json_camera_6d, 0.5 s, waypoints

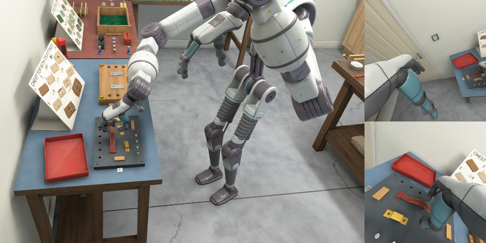R -318 46 1528, -10 76 64, -98 5 -21, 17, tips 24 32 134, 26 84 135, 8 54 93. L 62 -168 980, -10 76 64, 86 -26 44, 119, tips 21 14 152, 30 -130 154, 6 -130 154. Base. Camera 1906, 10 -76 -64
{"right": {"position": [-0.318, 0.046, 1.528], "rotation": [0.193, 0.643, -0.741, -0.976, 0.052, -0.210], "gripper": 0.017, "thumb": [0.024, 0.032, 0.134], "index": [0.026, 0.084, 0.135], "middle": [0.008, 0.054, 0.093]}, "left": {"position": [0.062, -0.168, 0.980], "rotation": [-0.504, -0.593, 0.628, 0.858, -0.261, 0.443], "gripper": 0.119, "thumb": [0.021, 0.014, 0.152], "index": [0.030, -0.130, 0.154], "middle": [0.006, -0.130, 0.154]}, "base": [0.000, 0.000, 0.000]}

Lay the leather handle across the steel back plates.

{"right": {"position": [-0.332, 0.065, 1.529], "rotation": [0.185, 0.643, -0.743, -0.978, 0.048, -0.202], "gripper": 0.017, "thumb": [0.024, 0.032, 0.134], "index": [0.026, 0.084, 0.135], "middle": [0.008, 0.054, 0.093]}, "left": {"position": [0.062, -0.169, 0.979], "rotation": [-0.504, -0.593, 0.628, 0.858, -0.260, 0.444], "gripper": 0.119, "thumb": [0.021, 0.014, 0.152], "index": [0.030, -0.130, 0.154], "middle": [0.006, -0.130, 0.154]}, "base": [0.000, 0.000, 0.000]}
